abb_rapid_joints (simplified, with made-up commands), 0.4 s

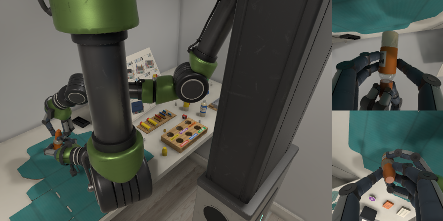R joints -46 13 79 -18 -41 -152, 504 183 975, 17 17 -97, -87 -45 -23, 13, tips 0 -15 144, 12 16 146, -12 14 145. L joints -23 -14 73 -102 -60 11, 510 189 924, 95 -6 -31, 13 97 20, 25, tips 0 22 144, 12 -20 146, -12 -19 146. Torso joints 816. Base. Camera -223 405 1545, 55 -61 -57, -73 -69 3
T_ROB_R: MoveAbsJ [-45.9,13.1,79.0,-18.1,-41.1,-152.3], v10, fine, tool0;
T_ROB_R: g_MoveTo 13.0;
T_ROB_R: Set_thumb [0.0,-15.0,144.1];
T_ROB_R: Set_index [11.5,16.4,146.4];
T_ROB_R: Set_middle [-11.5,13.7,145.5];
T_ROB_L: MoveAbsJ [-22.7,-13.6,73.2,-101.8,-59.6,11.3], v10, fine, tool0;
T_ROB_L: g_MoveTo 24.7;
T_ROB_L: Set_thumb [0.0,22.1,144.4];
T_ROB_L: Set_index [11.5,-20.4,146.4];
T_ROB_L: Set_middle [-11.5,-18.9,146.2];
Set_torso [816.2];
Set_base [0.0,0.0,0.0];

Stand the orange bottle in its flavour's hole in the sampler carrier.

T_ROB_R: MoveAbsJ [-50.7,20.2,70.3,-43.0,-69.8,-93.5], v300, fine, tool0;
T_ROB_R: g_MoveTo 0.2;
T_ROB_R: Set_thumb [0.0,-3.5,139.6];
T_ROB_R: Set_index [11.5,3.8,141.8];
T_ROB_R: Set_middle [-11.5,4.7,142.5];
T_ROB_L: MoveAbsJ [-26.2,-11.8,71.1,-97.3,-66.6,11.5], v50, fine, tool0;
T_ROB_L: g_MoveTo 9.7;
T_ROB_L: Set_thumb [0.0,3.4,136.8];
T_ROB_L: Set_index [11.5,-3.3,140.3];
T_ROB_L: Set_middle [-11.5,-4.2,141.0];
Set_base [0.1,0.2,0.0];
